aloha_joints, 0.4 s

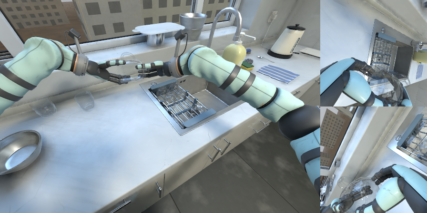R joints 85 42 -49 88 103 -50 130, 604 70 254, -11 99 -2, 72 7 -69, 61, tips 13 2 105, 18 76 105, 3 75 106. L joints 72 64 -35 94 130 -70 142, 599 122 254, 9 -100 2, -37 -1 93, 66, tips 13 -1 105, 17 -79 105, 3 -80 106. Torso joints 174. Base. Head 0 32. Camera 198 1 473, 72 0 -70, 0 -100 0
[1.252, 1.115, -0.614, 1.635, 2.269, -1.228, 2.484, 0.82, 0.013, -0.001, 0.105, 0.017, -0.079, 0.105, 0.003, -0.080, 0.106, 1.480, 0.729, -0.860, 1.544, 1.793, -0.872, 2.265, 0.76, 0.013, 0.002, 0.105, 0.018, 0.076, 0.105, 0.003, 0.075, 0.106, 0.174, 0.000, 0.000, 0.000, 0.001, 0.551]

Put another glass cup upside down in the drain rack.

[1.258, 1.115, -0.614, 1.633, 2.272, -1.230, 2.488, 0.64, 0.013, -0.017, 0.106, 0.017, -0.065, 0.105, 0.004, -0.075, 0.106, 1.485, 0.727, -0.861, 1.544, 1.793, -0.874, 2.269, 0.54, 0.015, 0.037, 0.100, 0.017, 0.053, 0.104, 0.003, 0.066, 0.105, 0.174, 0.000, 0.000, 0.000, 0.003, 0.552]
